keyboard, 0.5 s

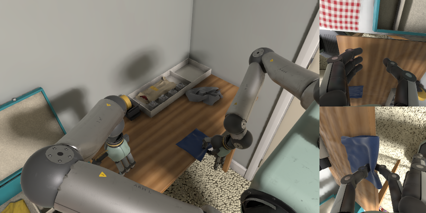R 191 872 625, -40 82 40, 59 57 -58, 0, tips 0 -11 146, 23 95 136, 0 7 148, -23 90 139. L -172 752 480, -5 100 5, -71 -7 70, 49, tips 0 34 145, 23 -33 147, 0 -32 147, -23 -33 147. Base. Camera 886, -2 69 72, 100 3 0

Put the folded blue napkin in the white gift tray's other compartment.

R> a1 r20 w1 index 0 -4 2 ring 0 -1 1
